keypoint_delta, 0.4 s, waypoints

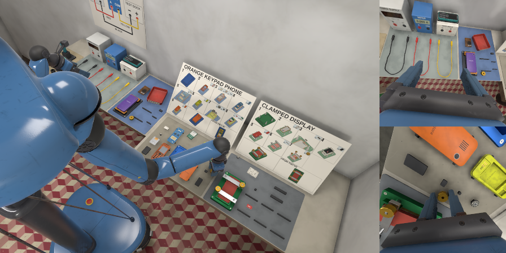R 195 1056 530, 0 100 0, -20 0 98, 31. L -487 850 958, 41 77 50, 78 0 -63, 94. Base. Camera 1879, 6 80 60, 100 -8 0

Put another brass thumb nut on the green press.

R500497500496500519504500481 L500500500 B500500500
